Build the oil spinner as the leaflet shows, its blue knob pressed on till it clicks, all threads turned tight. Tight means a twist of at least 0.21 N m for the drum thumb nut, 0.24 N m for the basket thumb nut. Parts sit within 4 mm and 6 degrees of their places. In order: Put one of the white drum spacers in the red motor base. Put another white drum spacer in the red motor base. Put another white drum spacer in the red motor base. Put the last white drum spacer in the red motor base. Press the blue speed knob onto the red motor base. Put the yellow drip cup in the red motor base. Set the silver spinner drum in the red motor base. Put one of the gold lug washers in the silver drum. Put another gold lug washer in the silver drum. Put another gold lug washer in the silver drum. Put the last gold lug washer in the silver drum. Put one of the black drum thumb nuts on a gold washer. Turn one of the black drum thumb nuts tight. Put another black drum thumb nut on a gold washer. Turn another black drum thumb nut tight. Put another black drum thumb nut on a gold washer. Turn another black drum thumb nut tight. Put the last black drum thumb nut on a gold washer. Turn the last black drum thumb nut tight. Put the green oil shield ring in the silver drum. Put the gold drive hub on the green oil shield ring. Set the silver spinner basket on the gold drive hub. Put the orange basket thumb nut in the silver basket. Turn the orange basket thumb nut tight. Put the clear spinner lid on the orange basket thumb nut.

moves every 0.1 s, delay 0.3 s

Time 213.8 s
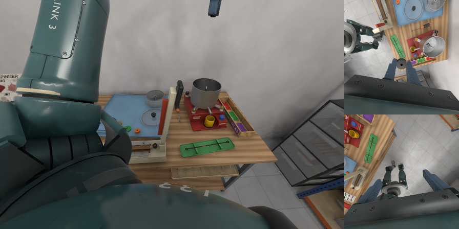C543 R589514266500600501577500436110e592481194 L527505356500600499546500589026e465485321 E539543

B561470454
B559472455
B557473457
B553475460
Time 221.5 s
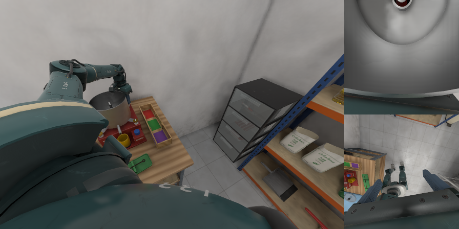C543 R589514266500600500577500436110e595481194 L422619409500600500412500548031e417542338 E539543

L488500492
L484501480
L491501479
L503501488
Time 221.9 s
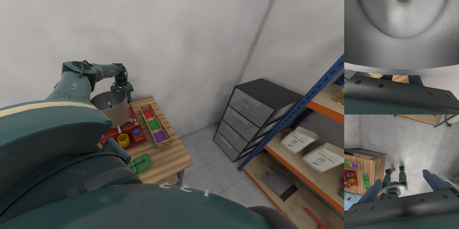C543 R589514266500600500577500436110e594481194 L423619412501600499412501548032e423543341 E539543

L514500507
L515500522
L507500522
L495499511
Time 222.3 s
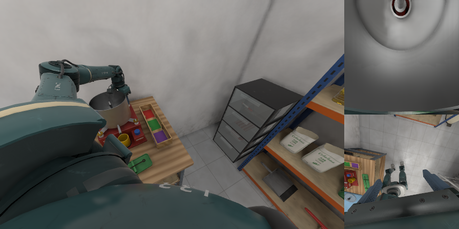C543 R589514266500600501577500436110e595481194 L422619406500600500412500548031e413541335 E539543

L484499492
L484500479
L491500478
L503501488
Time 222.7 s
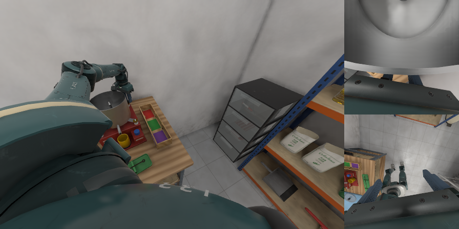C543 R588514266500600500577500436110e594481194 L423619412500600500412500548032e420543339 E539543

L514501508
L515500522
L507499521
L495499511
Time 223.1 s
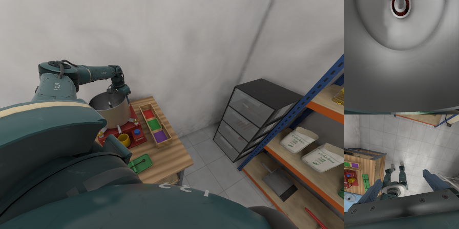C543 R589514266500600501577500436110e595481194 L422620406500600500412500547031e415542336 E539543

L485500493
L484501479
L490501478
L503501488
